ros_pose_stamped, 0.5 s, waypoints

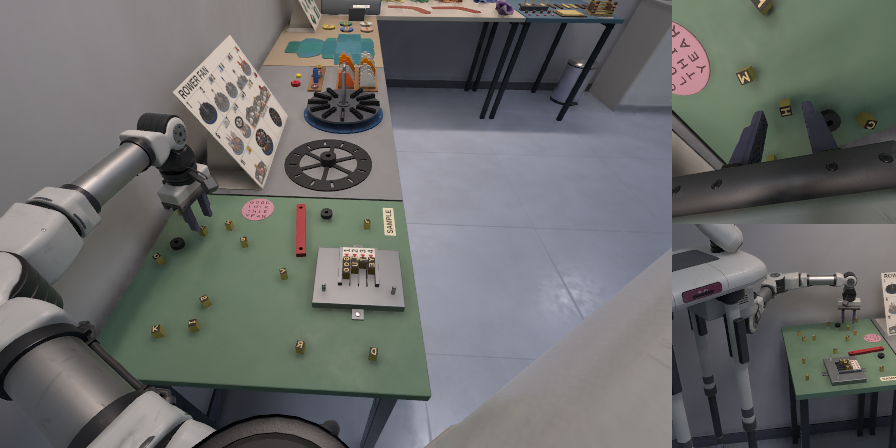R 845 -30 56, -1 0 -100, -67 74 1, 40. Base. Camera 239 -41 573, 60 -35 -72, -51 -86 0
pose: {position: {x: 0.8455, y: -0.0300, z: 0.0564}, orientation: {x: 0.361, y: -0.933, z: -0.003, w: 0.003}}
gripper: {position: 0.0405}
base: {forward: 0.0000, left: 0.0000, turn_left: 0.000}

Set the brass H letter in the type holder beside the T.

pose: {position: {x: 0.8454, y: -0.0303, z: 0.0287}, orientation: {x: 0.365, y: -0.931, z: -0.003, w: 0.003}}
gripper: {position: 0.0225}
base: {forward: -0.0001, left: -0.0001, turn_left: 0.000}
